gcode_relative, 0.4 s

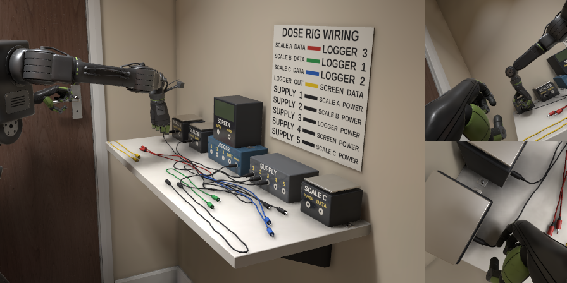R 630 -359 52, 62 35 -70, -53 -48 -70, 11, tips 17 29 107, 17 65 108, 6 44 71, -10 40 62, -22 40 55. L 409 -64 168, 40 -71 -59, -42 43 -80, 9, tips 18 -30 106, 17 -65 108, 6 -43 74, -10 -40 66, -22 -39 60. Base. Camera -1178 -1131 504, 93 28 -25, 29 -96 1

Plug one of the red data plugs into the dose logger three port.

T1 G91 G1 X-61.4 Y13.9 Z8.9 A-16.4 B2.5 C28.6 S9.9
T1 M100 (index) -0.4 -1.3 -0.1
T1 M100 (middle) 0.0 -1.0 0.2
T1 M100 (ring) 0.0 -0.3 1.0
T1 M100 (little) 0.6 -1.6 2.0
T2 G91 G1 X-0.4 Y0.0 Z0.1 A0.0 B0.0 C0.0 S9.1
